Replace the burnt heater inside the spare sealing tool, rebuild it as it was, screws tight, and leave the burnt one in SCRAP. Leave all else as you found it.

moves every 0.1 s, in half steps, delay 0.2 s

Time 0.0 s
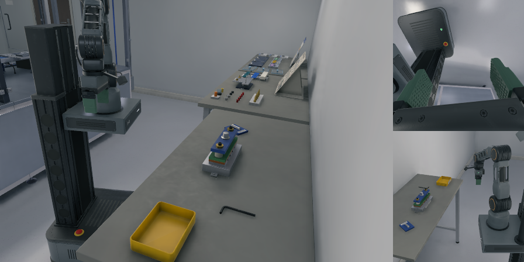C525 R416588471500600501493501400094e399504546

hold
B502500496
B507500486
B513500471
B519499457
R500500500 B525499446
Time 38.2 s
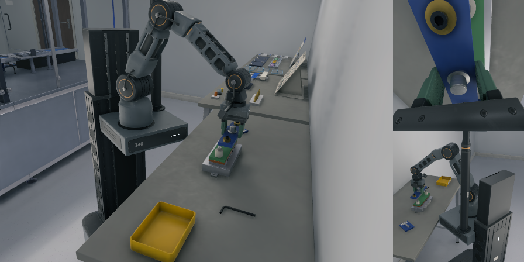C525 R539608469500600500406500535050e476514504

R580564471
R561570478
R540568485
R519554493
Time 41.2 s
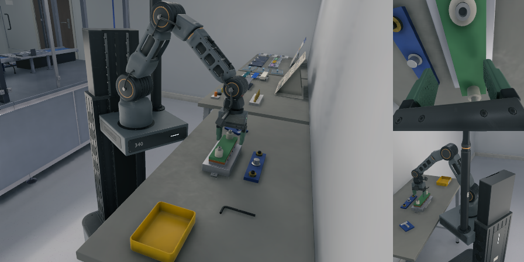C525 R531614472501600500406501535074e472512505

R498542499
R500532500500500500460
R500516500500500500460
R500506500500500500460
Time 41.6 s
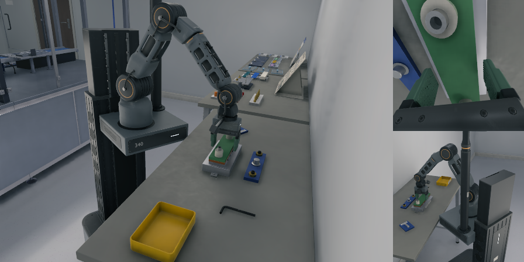C525 R529623473500600500406500535074e476515503

hold
hold
R500498500500500500460
R500498500500500500460
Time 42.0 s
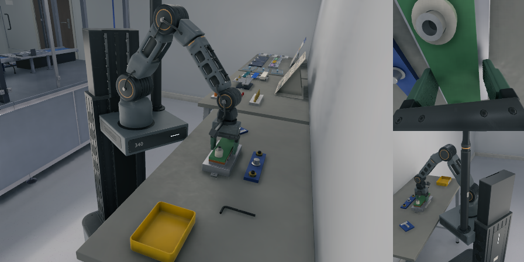C525 R529624473500600500406500535063e477515503

R500500500500500500490
R500500500500500500490
R500500500500500500490
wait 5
R500482500
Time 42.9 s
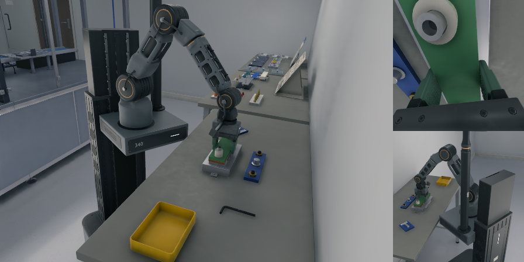C525 R529624473500600500406500535058e477515503

R500462500
R500446500
R500436500
R500434500
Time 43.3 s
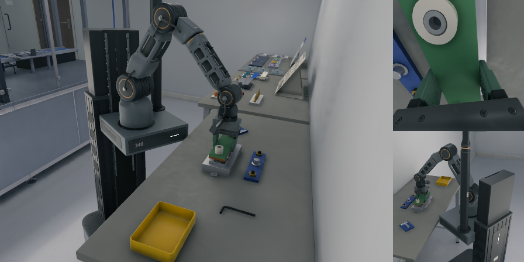C525 R529618473500600500406500535058e473513505

R495438502
R480458506
R461482513
R434506522
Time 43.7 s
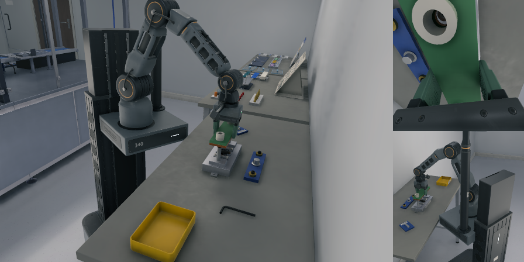C525 R527607474500600500406500535058e467509508

R415526531
R410544533
R418558528
R437566522
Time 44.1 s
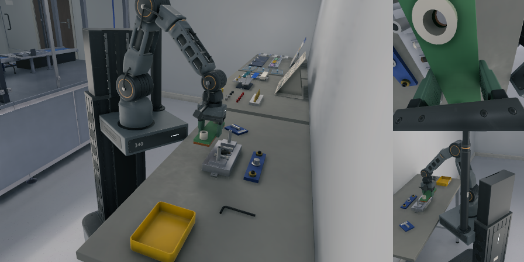C525 R511614480501600500406501535058e458506512

R457566516
R481550509
R492534503
R497520501
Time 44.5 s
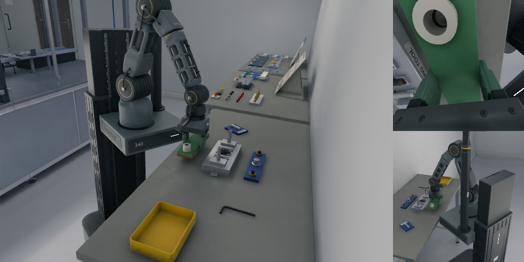C525 R501629483500600500406500535058e462508509

R499514502
R500506500
R500500500
R500498500
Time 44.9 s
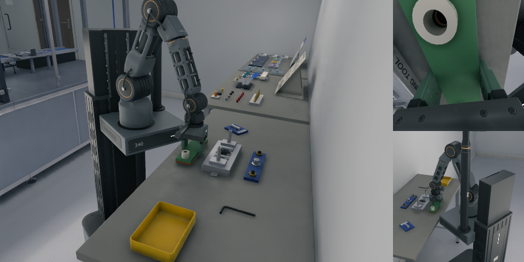C525 R501634484500600500406500535058e466510506

R500502500500500500514
hold
hold
R500500500
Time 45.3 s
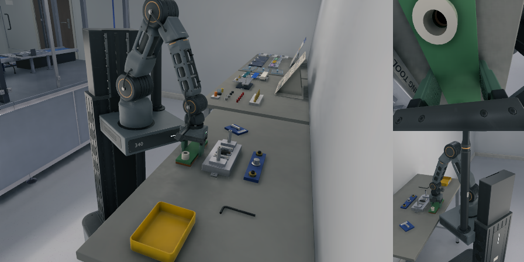C525 R501635484500600500406500535059e467510506

hold
hold
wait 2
R498478499
R500456500
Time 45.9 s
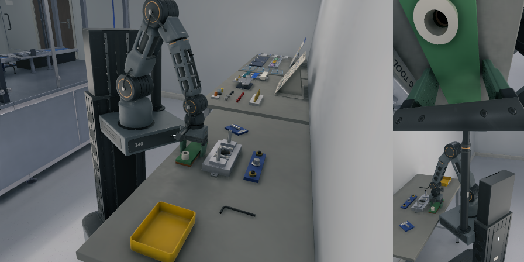C525 R501635483500600500406500535072e467510506

R509440500
R526434497500500500488
R557440491
R587450488
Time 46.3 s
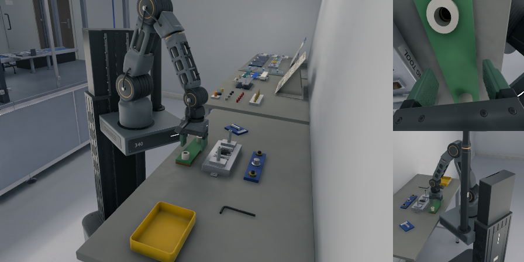C525 R502624483500600500406500535072e459506511

R604466484
R604474484
R578478488
R550482492
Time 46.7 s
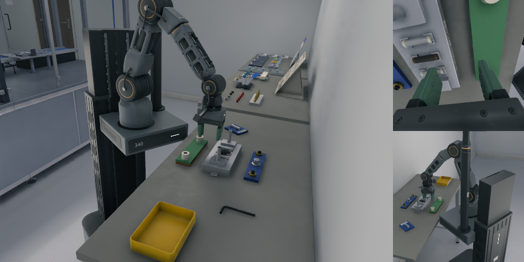C525 R522614480500600500406500535060e467509509

R524490496
R507498499
hold
hold
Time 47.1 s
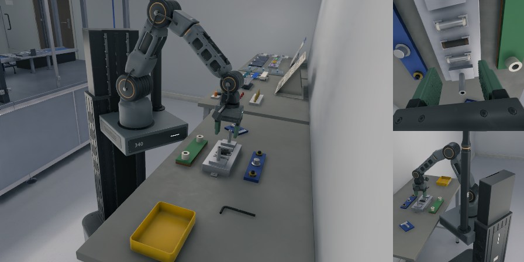C525 R531611479500600500406500535060e470511509

R496512489
R494526480
R492538474
R492544474
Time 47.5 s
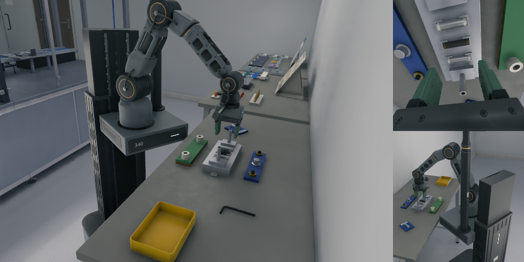C525 R531613477500600500406500535060e471511507

R495542482
R498534495
R498526499
R500520500
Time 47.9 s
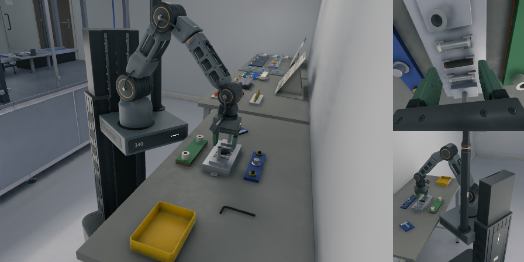C525 R529622473500600500406500535060e476515503

R500514500
R500506500
hold
hold
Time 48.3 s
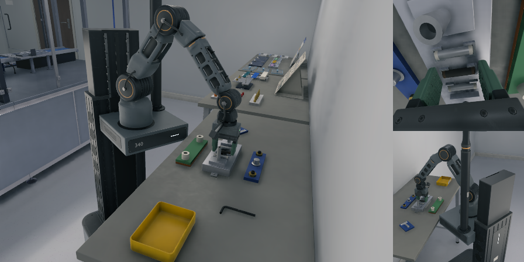C525 R529626473500600500406500535060e477516502

R500500500500500500483
hold
hold
hold
hold
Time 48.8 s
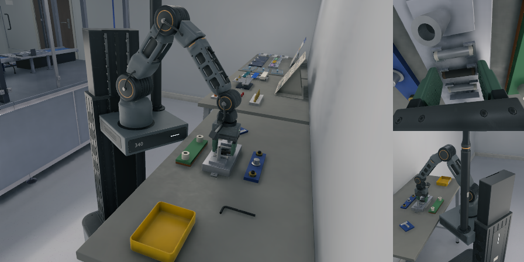C525 R529626473500600500406500535050e477516502

hold
R500500500500500500493
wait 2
R500480500
R499458497
R492438488500504500500
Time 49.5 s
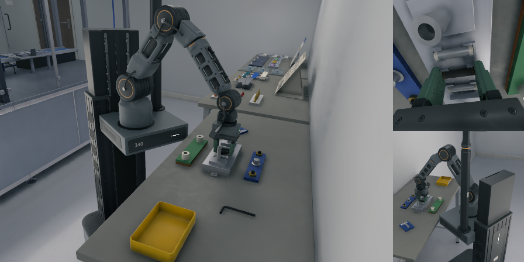C525 R529624473500600500406500535049e477515503

R487426472500508500500
R475430444500516500500
R464442421500526500500
R456458405499536502500
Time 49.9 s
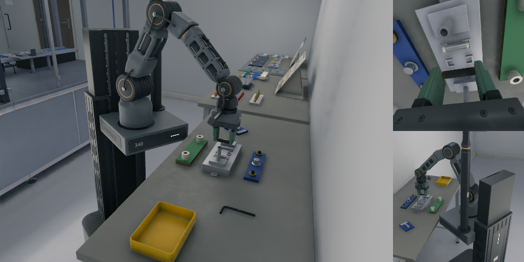C525 R526609466501600500409501541049e468511504

R450470393499544502500
R448486388500552500500
R447496385500558500500
R447504385499560502500
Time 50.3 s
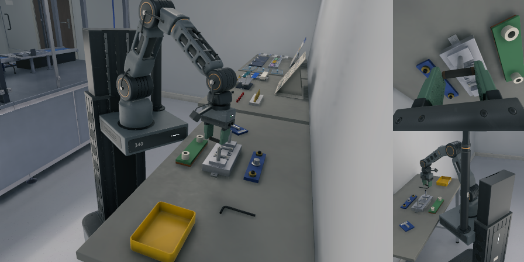C525 R515602444500600500427500569049e464511497

R447510385499562502500
R448516388498560499500
R447522387498560499500
R448526388500556500500
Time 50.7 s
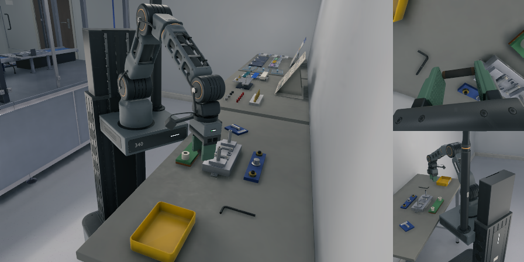C525 R503604418500600500466500594049e464518484

R450530389499550502500
R451534391497540501500
R453536397498534499500
R460534411498524499500
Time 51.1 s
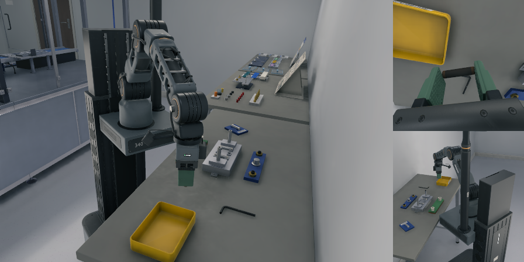C525 R492610394500600501503499600049e462531468

R468530430497512501500
R480522453497504501500
R489516471500502500500
R495508487
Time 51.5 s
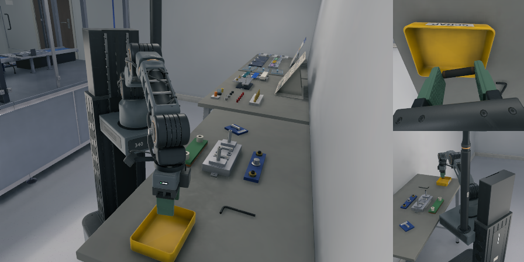C525 R484616378500600500515500599049e460545457

R497504497
hold
hold
R502520501
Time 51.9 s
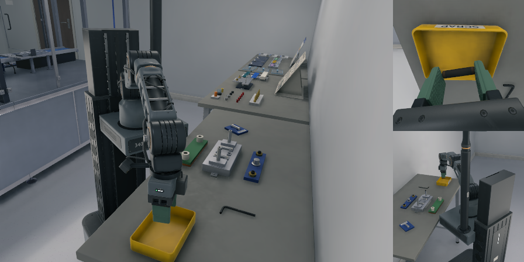C525 R483617377500600500516500599049e460548456

R501540503
R501548503
R502544501
R500534500
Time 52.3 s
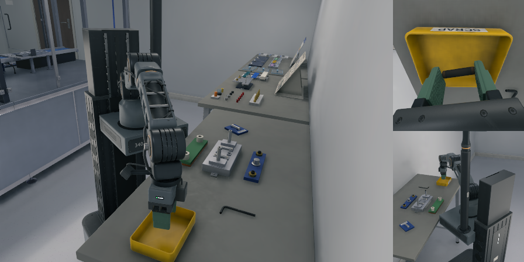C525 R484624377500600500516500599049e461550455

R500526500
R500518500
R500516500
R500512500
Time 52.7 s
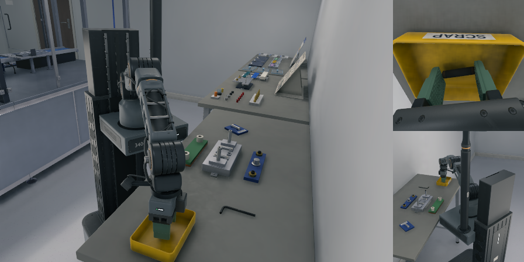C525 R484630377500600500516500599049e461553454

R500506500500500500510
R500504500500500500508
hold
hold
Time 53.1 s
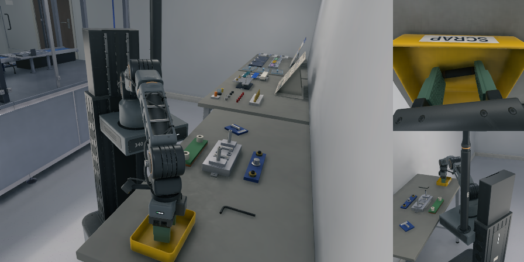C525 R484632377500600500516500599049e461554453

hold
hold
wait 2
R500480500
R499458502500500500505
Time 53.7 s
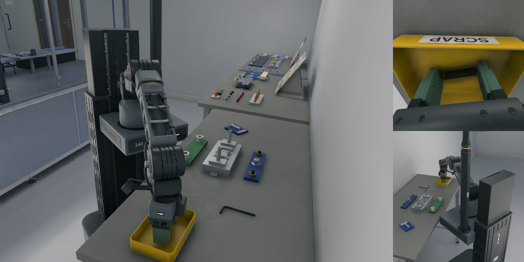C525 R484632377500600500516500599057e461554453

R500440504
R503430508
R513426530500498500500
R523428559500496500500
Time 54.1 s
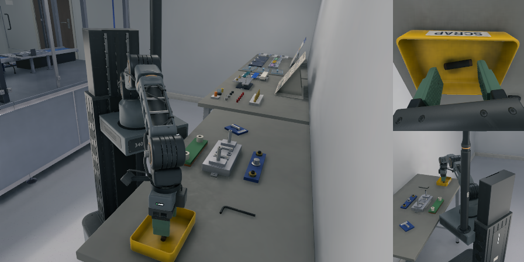C525 R484622377500600500516500599057e460547456

R536438589500494500500
R544454609500490500500
R546468619502486501500
R548476624502484501500
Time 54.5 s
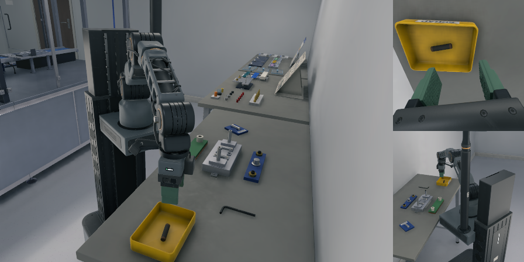C525 R490608392500600499512501599062e461528470

R549484627500482500500
R550490629500480500500
R549494627503478499500
R550498625503476499500
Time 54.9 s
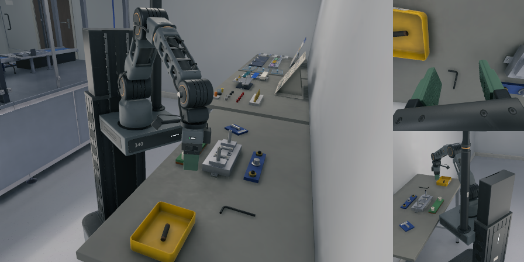C525 R501603420500600499499501600062e462515488

R550502625502474501500
R549506627502474501500
R550508629502474501500
R551508627503474499500
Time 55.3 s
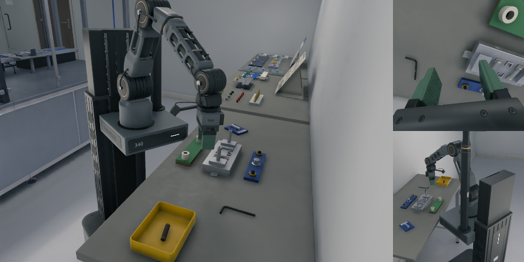C525 R512603448500600499480501598062e462509502

R552510626503474499500
R550514625500474500500
R548516628500476500500
R549516627503478499500
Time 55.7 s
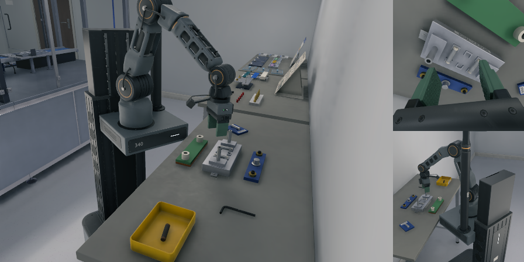C525 R523604475500600499461500592062e463507511

R549520627503478499500
R552522626503480499500
R550522625503482499500
R548524624501484498500
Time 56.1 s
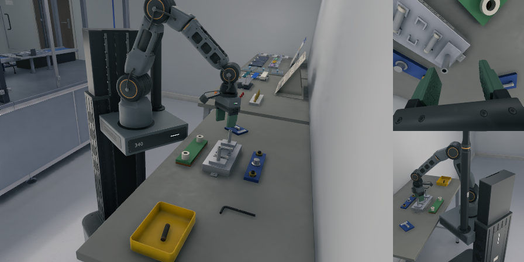C525 R534608503500600499446501584062e469509519

R548526624500488500500
R544526613502492501500
R536522589
R527516565503498499500
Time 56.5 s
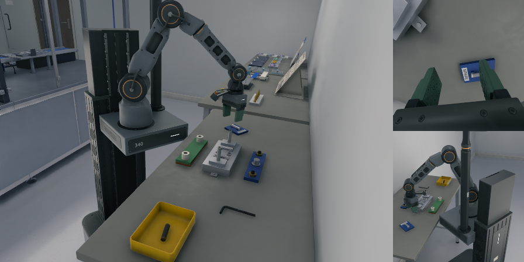C525 R545613530499600499438501578062e479513527

R519512544
R512508527
R504504515
R502502505
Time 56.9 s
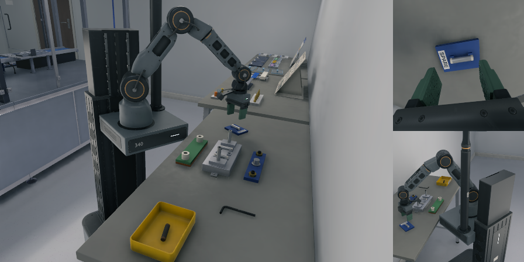C525 R550617543499600500437500577062e483517532

hold
hold
R503520499
R503540499
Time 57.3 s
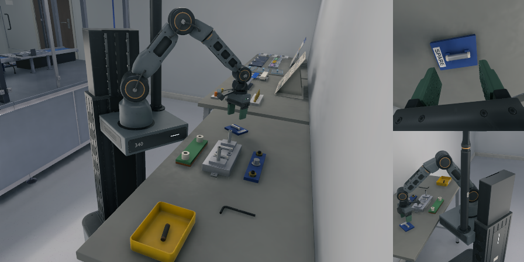C525 R551617544500600500437500577062e484517532

R503548499
R502544501
R500536500
R500524500
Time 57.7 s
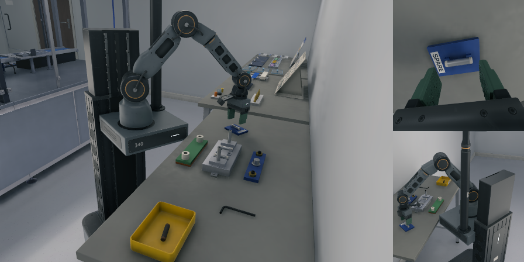C525 R551626544500600500437500577062e489521533

R500514500
R500506500
R500502500
R500500500500500500481
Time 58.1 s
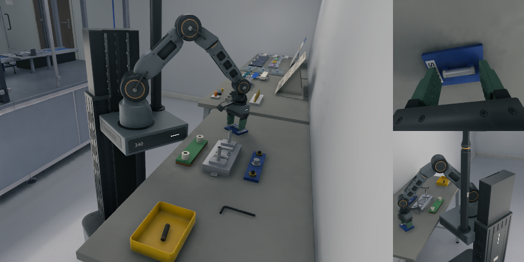C525 R551630544500600500437500577062e491523533

hold
hold
hold
hold
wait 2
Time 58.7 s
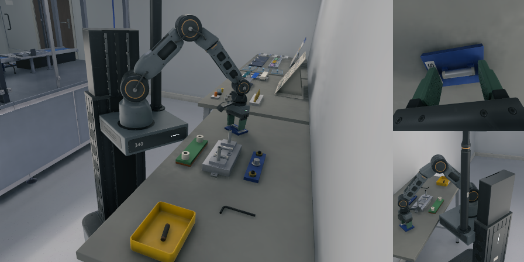C525 R552631544500600500437500577050e491523533

hold
R500500500500500500493
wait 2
R499478497
R498456495
R493436481500496500500
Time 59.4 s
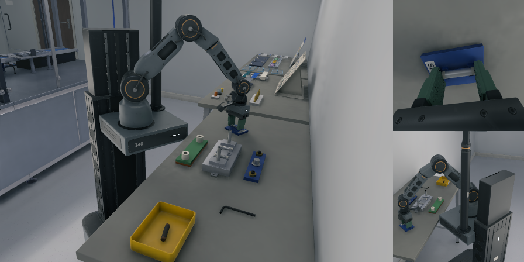C525 R552629544500600500437500577049e490522533

R487426461500492500500
R481426432500488500500
R472434408498482499500
R467450390497476501500
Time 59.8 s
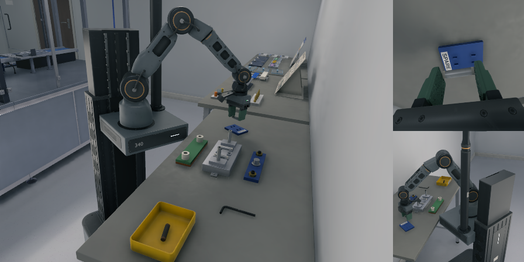C525 R549613535500600500432500574049e480514528

R465466385499472502500
R465478380499470502500
R463490379497470501500
R463502379497470501500
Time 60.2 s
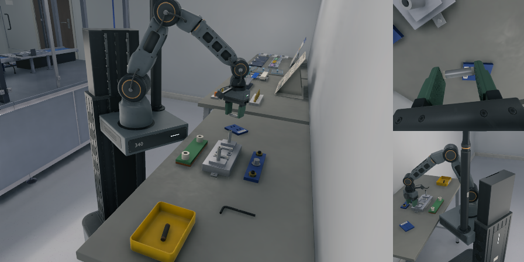C525 R541605510500600501419500558049e470509520

R465516380497472501500
R467532386499476502500
R470546398500482500500
R478558424498488499500
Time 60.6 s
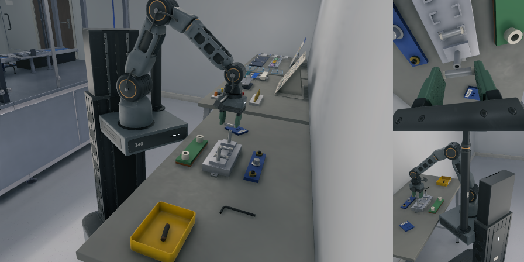C525 R533608484500600501408500540049e469509511

R488562455497494501500
R494556480
R499542493
R500522500
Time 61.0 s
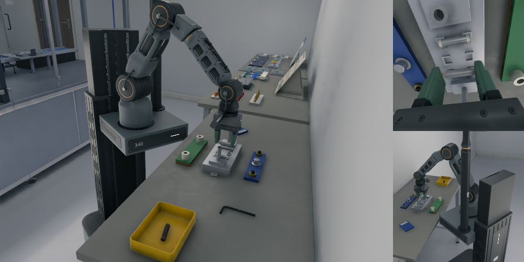C525 R530620473500600500406500535049e475514504

hold
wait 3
R498502499
R498504499
R498508499
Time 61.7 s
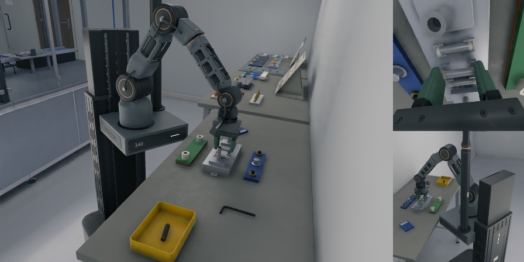C525 R530623473500600500406500535049e476515503

R500510500
R500510500
R500508500
R500506500
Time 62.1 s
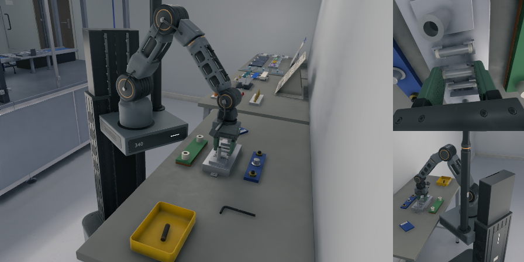C525 R529625473500600500406500535049e477516503

hold
hold
R500500500501500498510
R500500500501500498508
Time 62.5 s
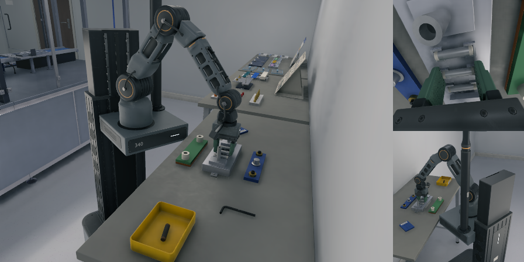C525 R529626473500600500406500535049e478516502

R500500500500500500500
hold
R500498500
R500482500
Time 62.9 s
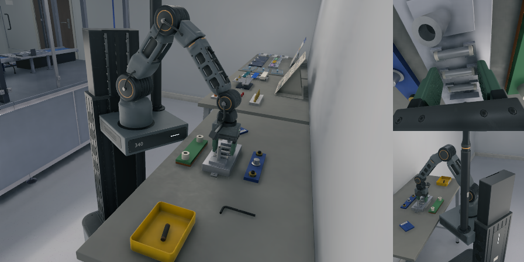C525 R529626473500600500406500535057e477516502

R497464503500500500517
R483456512
R469460525
R445472543
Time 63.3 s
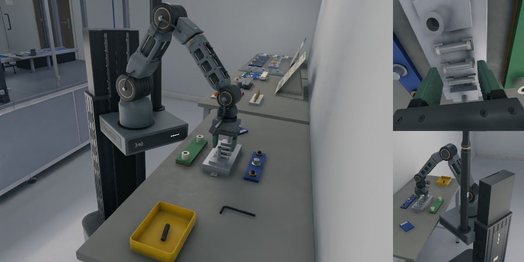C525 R528620474500600500406500535058e473513505

R427486558
R419492566
R423496561
R443496546
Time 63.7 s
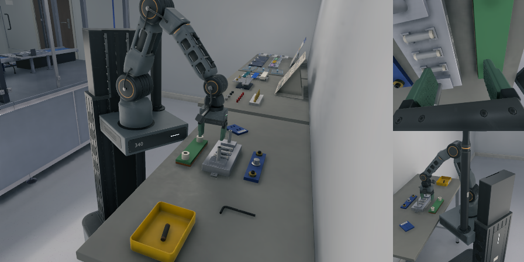C525 R513615486501600500406501535074e459506513

R464496530
R483498514
hold
hold
